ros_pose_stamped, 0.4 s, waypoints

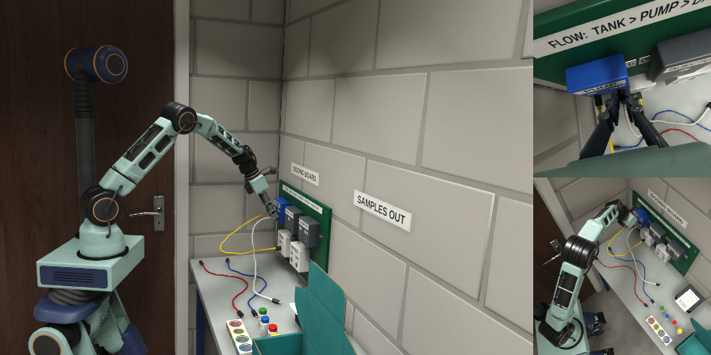R 528 475 234, 46 18 -87, 36 -93 0, 13. Base. Camera 588 -1190 700, -5 98 -19, 100 6 4
pose: {position: {x: 0.5283, y: 0.4747, z: 0.2338}, orientation: {x: -0.950, y: -0.179, z: -0.252, w: 0.047}}
gripper: {position: 0.0132}
base: {forward: 0.0000, left: 0.0000, turn_left: 0.000}

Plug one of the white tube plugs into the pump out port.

pose: {position: {x: 0.5273, y: 0.4744, z: 0.2338}, orientation: {x: -0.951, y: -0.179, z: -0.247, w: 0.046}}
gripper: {position: 0.0280}
